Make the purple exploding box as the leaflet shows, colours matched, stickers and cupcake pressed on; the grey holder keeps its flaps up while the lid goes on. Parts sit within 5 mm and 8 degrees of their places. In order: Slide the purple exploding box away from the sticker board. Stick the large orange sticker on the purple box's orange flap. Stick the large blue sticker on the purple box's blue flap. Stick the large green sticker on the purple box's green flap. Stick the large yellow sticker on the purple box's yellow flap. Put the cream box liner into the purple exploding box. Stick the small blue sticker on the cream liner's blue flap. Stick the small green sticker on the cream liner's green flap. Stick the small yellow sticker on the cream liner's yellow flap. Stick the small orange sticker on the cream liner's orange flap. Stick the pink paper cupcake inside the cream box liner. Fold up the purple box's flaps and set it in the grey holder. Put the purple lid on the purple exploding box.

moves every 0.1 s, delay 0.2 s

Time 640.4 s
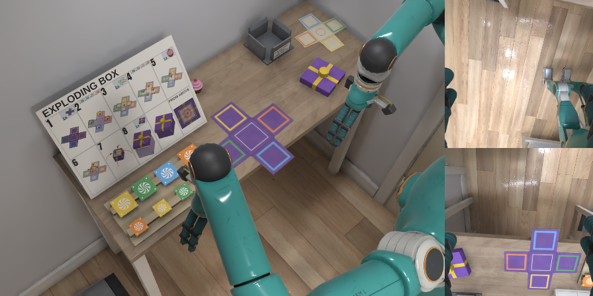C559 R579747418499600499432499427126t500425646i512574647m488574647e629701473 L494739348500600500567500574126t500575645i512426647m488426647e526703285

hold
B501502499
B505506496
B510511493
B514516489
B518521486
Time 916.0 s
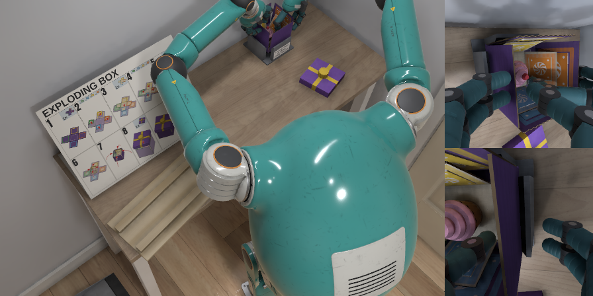C559 R550794546483598496576516563048t500467645i512532647m488532646e609716496 L528778533530583547573448545016t500516645i512484646m488484647e465738448

R502500502
R503499503
R503499502
hold
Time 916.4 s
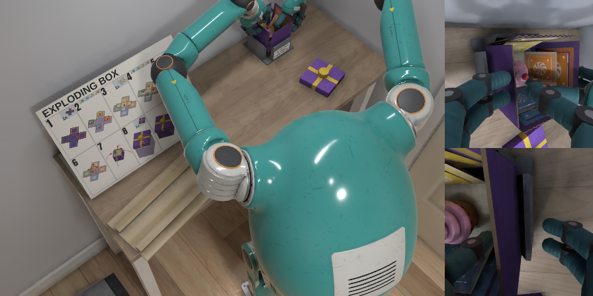C559 R550795546484599496576515563048t500467645i512532647m488532646e609717496 L528778533530583547573448545016t500516645i512484646m488484647e465738448

R501500501
Rt500501500
hold
Rt500502500
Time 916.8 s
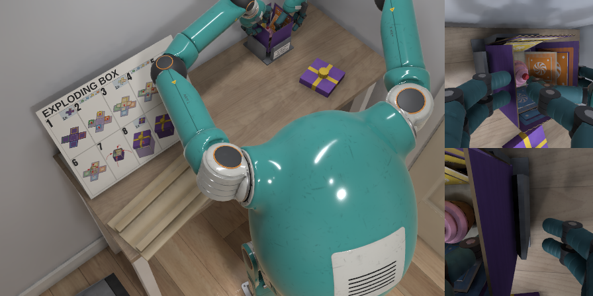C559 R551795547484599496576515563049t500466645i512532647m488532646e610717496 L528778533530583547573448545016t500516645i512484646m488484647e465738448

R501499501
R501499503
R501499504t500503500
R501500503
R501500502t500503500
Rt500503500
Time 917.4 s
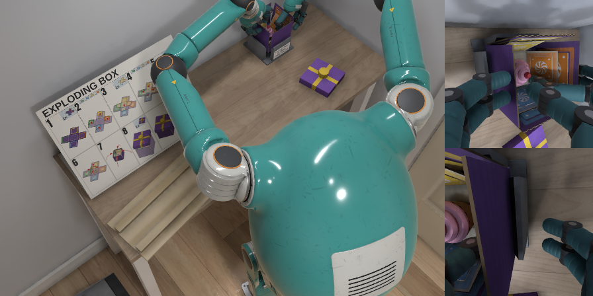C559 R551794548484599496576515563049t500466646i512532647m488532646e609717496 L528778533530583547573448545016t500516645i512484646m488484647e465738448

hold
hold
R502500501
R504499501
R504499501t500503499
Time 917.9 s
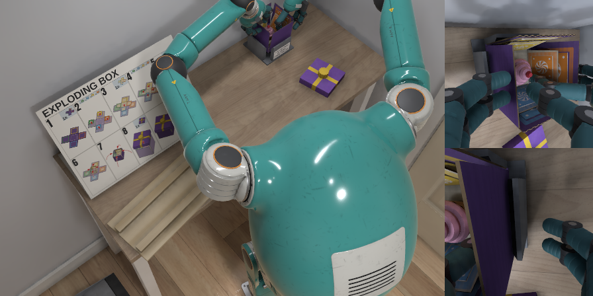C559 R552794548484599496576515563049t500466646i512532647m488532646e609717497 L528778533530583547573448545016t500516645i512484646m488484647e465738448

R503499500t500503499
R502500500
R501500500
hold
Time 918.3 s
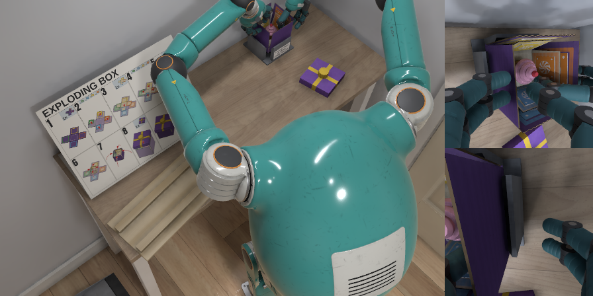C559 R553794549484599496576515563047t500468645i512532647m488532646e610717496 L528778533530583547573448545016t500516645i512484646m488484647e465738448

Rt500501500
Rt500500499
R499500499t500500499
Rt500499500
R499496499
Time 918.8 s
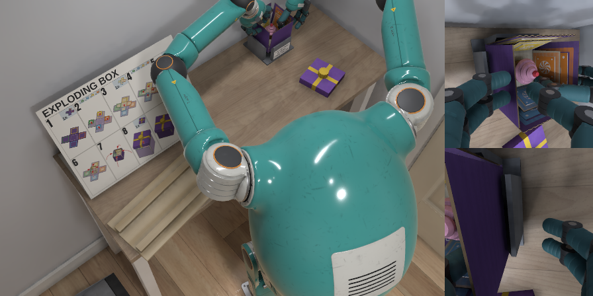C559 R553794548484599496576515563047t500468645i512532647m488532646e610717496 L528778533530583547573448545016t500516645i512484646m488484647e465738448

R499492499
R499487501499500502500
R499485503499500504500
R497483505499499508500
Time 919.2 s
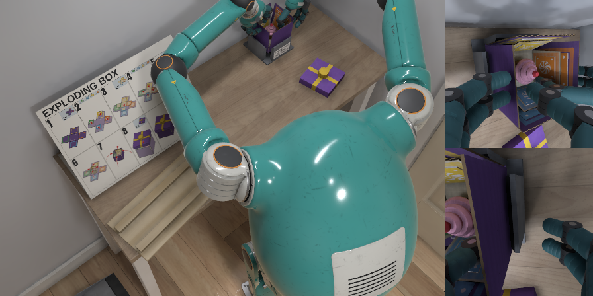C559 R553792548483599496576515563048t500467645i512532647m488532646e611716496 L528778533530583547573448545016t500516645i512484646m488484647e465738448

R494482506499499510500e507497499
R493483506499499510500
R493485505500499508500
R496491503500500505500
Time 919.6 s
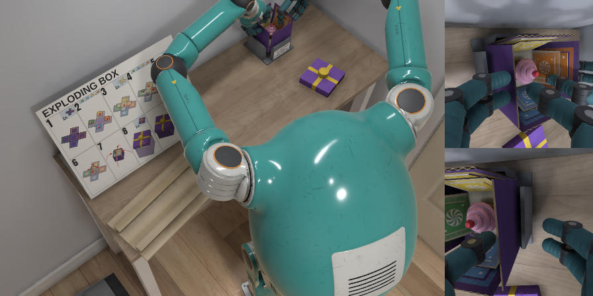C559 R551784550472596494573525564048t500467645i512532647m488532646e613715496 L528778533530583547573448545016t500516645i512484646m488484647e465738448

hold
hold
hold
R501498501498499503500t500508500i500491500m500492500 L501501500497499502500t500509500i500492500m500491500
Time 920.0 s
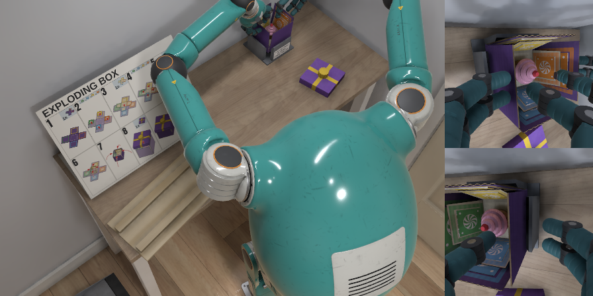C559 R549780551466594494571530564048t500467645i512532647m488532646e614715496 L528778533530583547573448545016t500516645i512484646m488484647e465738448

R502495501496498507500t500511500i500488500m500488500 L501502500494498504500t500517500i500484500m500484500
R502495501496498509500t500511500i500488500m500488500 L502503499492498505500
R500495501497498508500t500505500i500496500m500496500 L502504498492498506500t500509500
R498495499497499506500t500506499i500495499m500496499 L502505498493499506500
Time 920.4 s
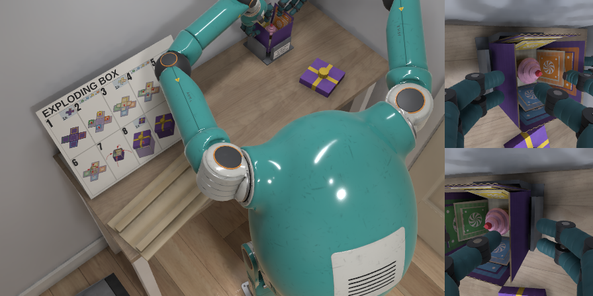C559 R549779552460591490567537564032t500475645i512524647m488524647e615717496 L528779533526587543574454549036t500528645i512474647m488474647e467736449

R498495499497499504500t500502500i500496500m500497500 L501506497493499506500
R499496499498499502500t500503499i500496499m500497499 L502509497493499505500
R499498499t500511496i500491497m500491497e502504500 L503511497494499504500
R498498499t500501500i500499500m500499500 L503513497494499503500
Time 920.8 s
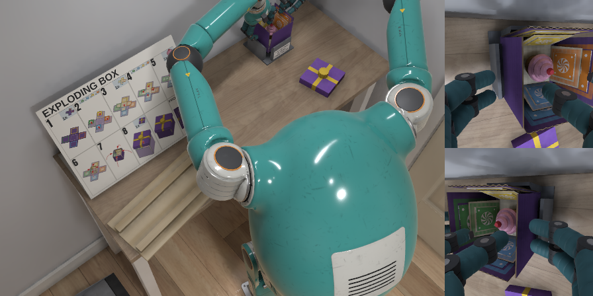C559 R549777551453587485563545564021t500481645i512518646m488519646e616719497 L529781532517593533577466555048t500533645i512468646m488468647e475734452

R498498498t500506498i500494498m500495499 L502514497493499503500
R498498498t500496503i500503502m500502502 L502514497493499503500
R499499498t500502500i500499500m500499500 L502515497493499504500
R499499499t500496502i500503501m500503501 L502515498494499503500
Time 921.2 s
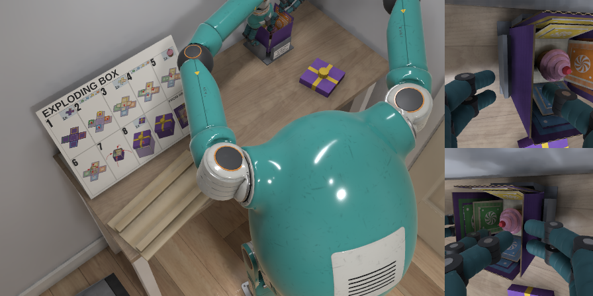C559 R548776551453587485563545564010t500487643i512513645m488514645e616720497 L530787530512597523577476559048t500533645i512468646m488468647e481735454

R499499499t500498501i500502501m500501501 L502514498496499502500
R498499499 L501513499498500502500
R499499499 L501511500
L501508501500500500500
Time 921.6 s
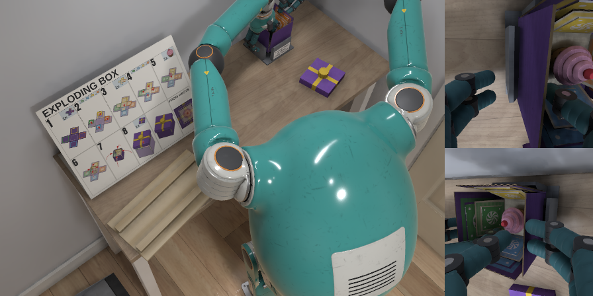C559 R548775550453587485563545564015t500484645i512515646m488516646e617719497 L531794529508598516577484562048t500533645i512468646m488468647e488736455

L500505501
L499502499
L498500498
L497499497
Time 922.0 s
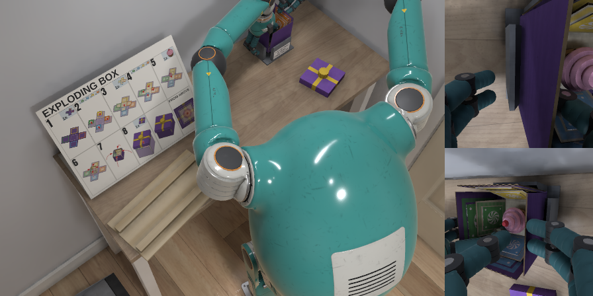C559 R547775550453587485563545564016t500483645i512516647m488516647e617719497 L531797529508599515577484561048t500533645i512468646m488468647e490738455

L498499497
hold
hold
L500500499
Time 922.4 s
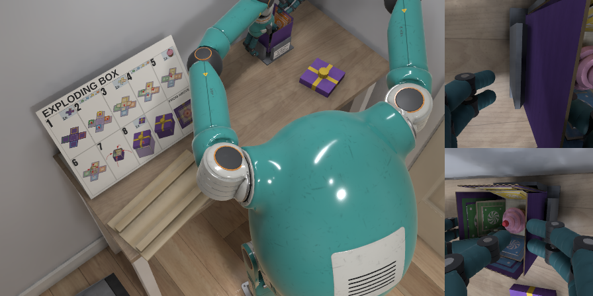C559 R547775550453587485563545564016t500483645i512516647m488516647e617719497 L530797528508599515577484561048t500533645i512468646m488468647e487738455

L500500498
L499500498
L499500498
hold
hold
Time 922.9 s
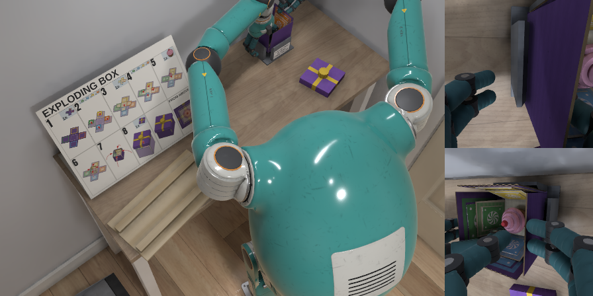C559 R547775550453587485563545564016t500483645i512516647m488516647e617719497 L530797527508599515577484561049t500534645i512468646m488468647e486738455

hold
L500500499
L500499498t500499501
L500500498
L501500499t500498500
L501500499
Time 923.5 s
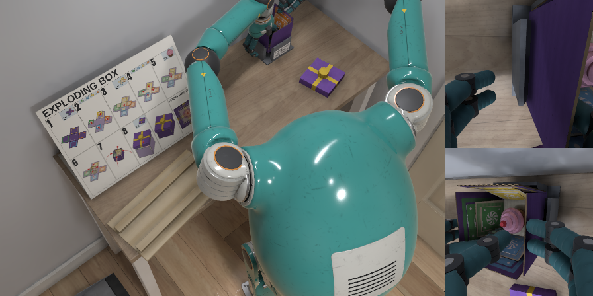C559 R547775550453587485563545564016t500483645i512516647m488516647e617719497 L530797527508599515577484561049t500534645i512468646m488468647e485738455

hold
hold
hold
hold
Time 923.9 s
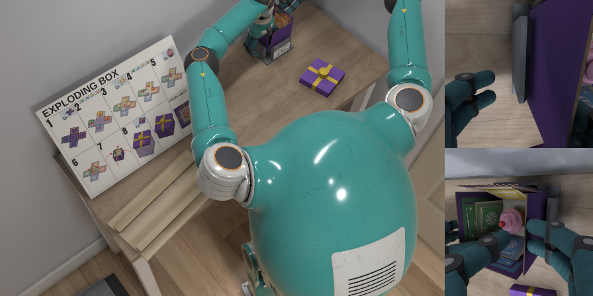C559 R547775550453587485563545564016t500483645i512516647m488516647e617719497 L530797526508599515577484562048t500533646i512468646m488468647e485738455

L500500501
L500499503
L500495503
L500490502t500501500
L498486502502500499500
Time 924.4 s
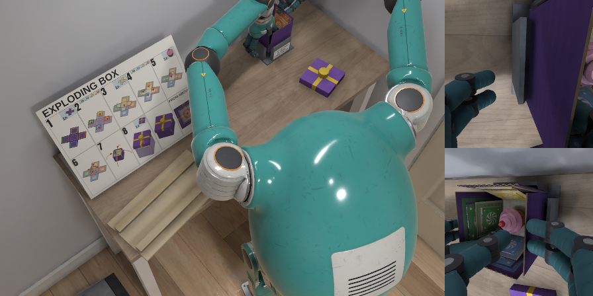C559 R547775550453587485563545564016t500483645i512516647m488516647e617719497 L530797527508599515577484561047t500532646i512468646m488468647e486738455

L497485503504500499500
L498491502503500499500
L499497501
hold
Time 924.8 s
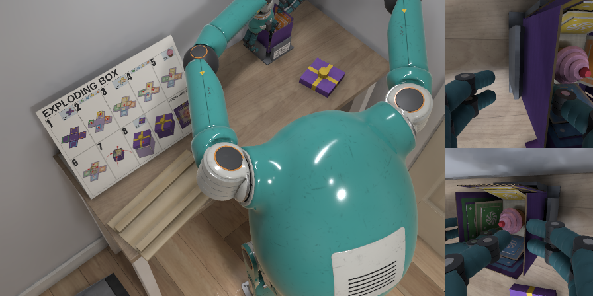C559 R547775550453587485563545564016t500483645i512516647m488516647e617719497 L529791528509598518577482561048t500533646i512468646m488468647e484736454

hold
L499494502503501499500t500491500i500508500m500509500
R500501500501501499500 L498487505506501498500t500488500i500512500m500512500
R499501499502501498500 L497485506508501497500t500488500i500512500m500512500
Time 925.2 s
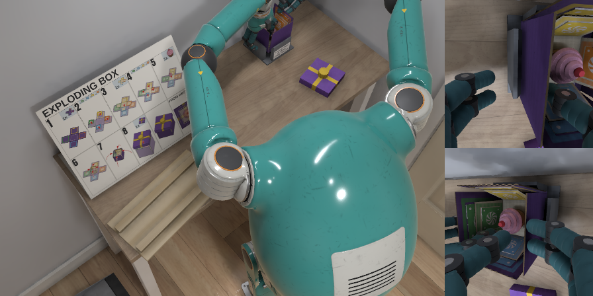C559 R547775550453587485563545564016t500483645i512516647m488516647e617719497 L529790528509598519577481561048t500533646i512468646m488468647e484735454

R499501499 L497486506508501497500t500498500i500504500m500501500
R499501499502500498500 L497488505507501498500t500494498i500504499m500505498
R499502499502501497500 L499490505506501499500t500496500i500503500m500504500
R499501499502501497500 L499491504505500500500t500494499i500504499m500505499
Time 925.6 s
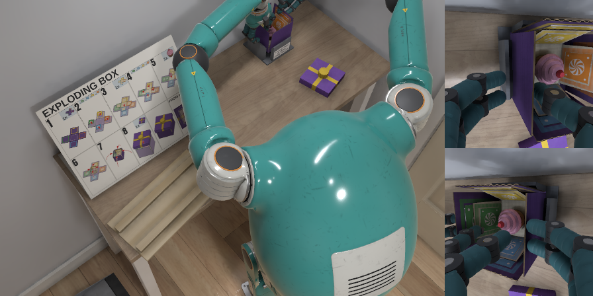C559 R547776550454588487564543564016t500483645i512516647m488516647e617718496 L528784531513595529577472557025t500521646i512479647m488479647e478734453

R499502499502501497500 L500492504504500500500t500489496i500509497m500509497
R499502499502501497500 L501495503t500499500i500501500m500501500
R498501499502501497500 L502498502t500495498i500504499m500504499
R499501499502500498500 L502499501t500505503i500498502m500498502
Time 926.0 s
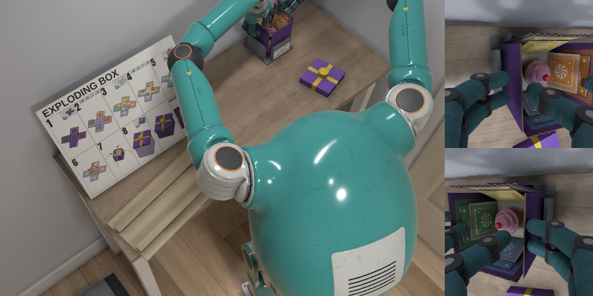C559 R547776549458590491567538564016t500483645i512516647m488516647e617717496 L528780533514592537577467554014t500515644i512484645m488484645e475732452

R499502499502500498500 L502499501t500499500i500501500m500501500
Lt500504502i500498501m500498501
L501500501i500499501
hold
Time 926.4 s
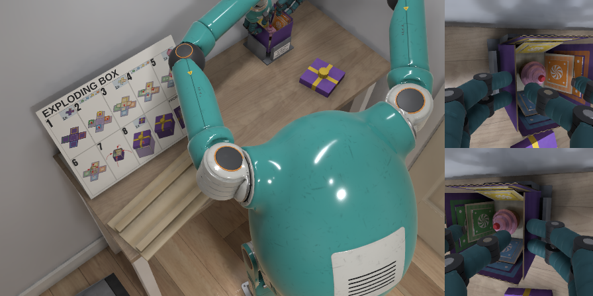C559 R547777549461592494568533565016t500483645i512516647m488516647e617716496 L529779534514592537577467554012t500514644i512485646m488486646e476732452

hold
R502501502t500504500i500495500m500495500 L498501498t500496500i500504500m500503500
R504502503t500505500 L496502497t500495500i500505500m500504500
Rt500505500i500494500m500495500 L496502498t500495500i500505500
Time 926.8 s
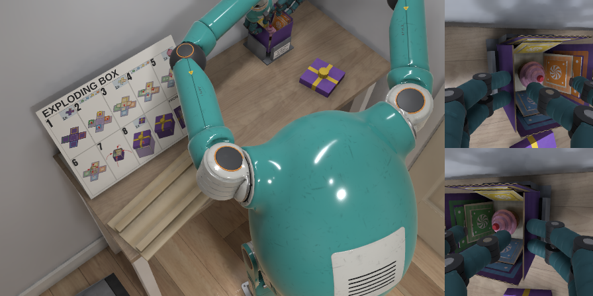C559 R546777549461592494569533565016t500483645i512516647m488516647e617715496 L529779534514592537577467554015t500516645i512484647m488485646e477732453

Rt500505500i500494500m500494500 Lt500495500i500505500m500504500
R500500500t500505500i500494500m500494500 L500500500t500495500i500505500m500504500
R500501500t500505500i500494499m500494499 L500501500t500495500i500505500m500504500
R499505500t500501500i500498499m500498499 L500505500t500498500i500503500m500504500
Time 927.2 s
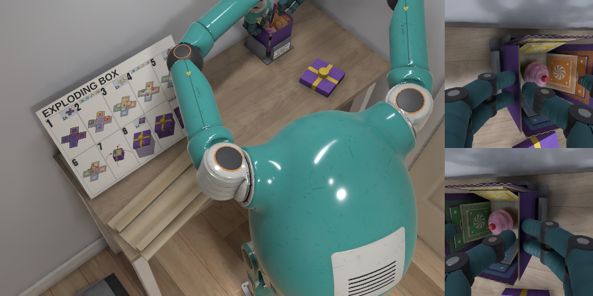C559 R547778550461592494568533565005t500489645i512511647m488511647e617716496 L528780533514592537577467554005t500511645i512489647m488489646e475732452

R499511500t500506496i500494497m500495497 L500511500t500501499i500500499m500504500
R500514500t500513493i500490495m500490495 L501514501t500495498i500505498m500502499
R500513500t500517491i500487494m500487494 L501513501t500488495i500509496m500506497
R500512500t500516492m500488495 L500512500t500482492i500513495m500510495
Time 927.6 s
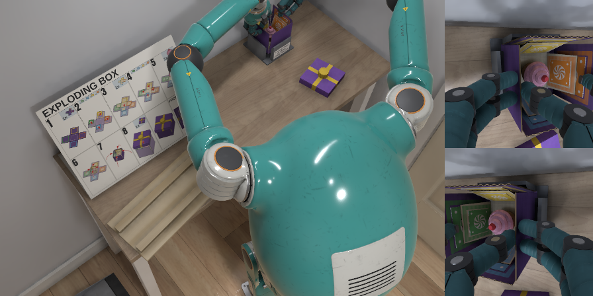C559 R547780550461592494569533565000t500491646i512508647m488508647e617717496 L528782533514592537577467554001t500509646i512491647m488492647e475733452

R500512499 L500512500t500483491i500514494m500511494
R500510500 L500510500m500512495
R500507500 L500507501
R500505500e499500500 L500505500m500511495
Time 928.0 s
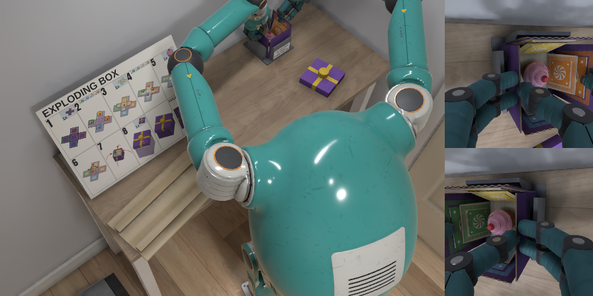C559 R547786550462592494569533565000t500492645i512507646m488507646e617720497 L528788533514592537577467554000t500507645i512492647m488493646e475736452

R500505499e499499500 L500505500
hold
hold
hold
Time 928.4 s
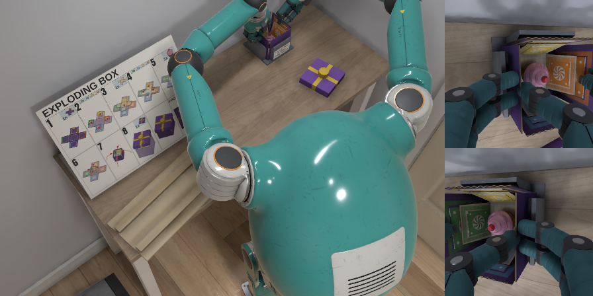C559 R547788550461592494569533565000t500492645i512507646m488507646e617720497 L528790533514592537577466554000t500507645i512493646m488493646e475738452

R499500498t500508497i500494498m500494498 L502501501t500492496i500507497m500505498
R497498496t500501500i500499500m500499500 L504499503t500500501i500501500m500500501
R498498497t500499500i500501500m500501500 L504499502t500501500i500499500m500499500
R500498499t500498499i500503499m500503499 L501499500t500502500i500497500m500497500
Rt500497499i500504499m500504499 Lt500503499i500496500m500496500
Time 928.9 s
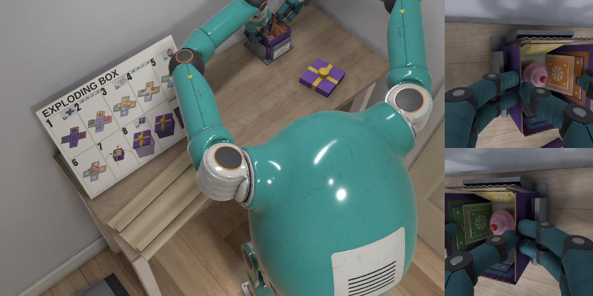C559 R546787549462592494569533565000t500491646i512507647m488507646e617720497 L528789534514592537577467554000t500508646i512492647m488492646e476737452

R500498501t500492500i500509500m500508500 L499499500t500507499i500493500m500492500
R501498501t500484500i500516500m500516500 L500498500i500494500
R501496500t500480501i500520501m500520501 L500495500
R501491500t500485500 L499491499m500499500
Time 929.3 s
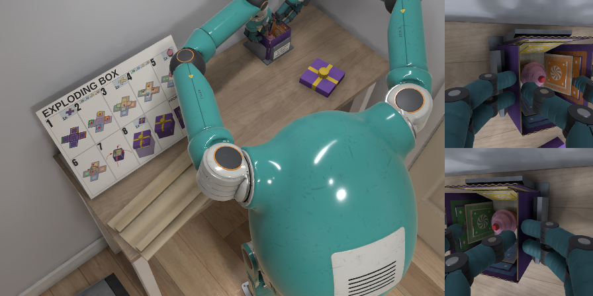C559 R547787549461592494569533565008t500487645i512512646m488512646e617720497 L529789534514592537577467554007t500512645i512488647m488488646e476737453

R500487501i500509500 L499486499
R500485501 L499484499
R502485498500500499500 L498485498
R511488485501498496500 L490490492503501497500
